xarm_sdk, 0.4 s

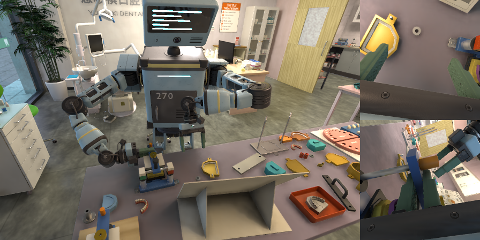R 347 -109 113, -25 97 1, 7 1 100, 11. L 368 91 149, 41 11 -91, 24 -97 -1, 92. Base. Camera 1057 -15 678, -87 5 -48, 4 100 2
right.set_servo_cartesian([347.1, -109.2, 112.9, 89.6, -4.3, -165.2])
right.set_gripper_position(82)
left.set_servo_cartesian([367.8, 90.7, 149.2, -179.7, -24.7, 13.8])
left.set_gripper_position(713)
base.move(0.0, 0.0, 0.0)

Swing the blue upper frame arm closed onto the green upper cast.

right.set_servo_cartesian([346.9, -109.4, 106.1, 89.4, -1.2, -165.5])
right.set_gripper_position(74)
left.set_servo_cartesian([368.0, 90.7, 149.0, -179.7, -24.7, 13.8])
base.move(0.1, 0.0, 0.0)
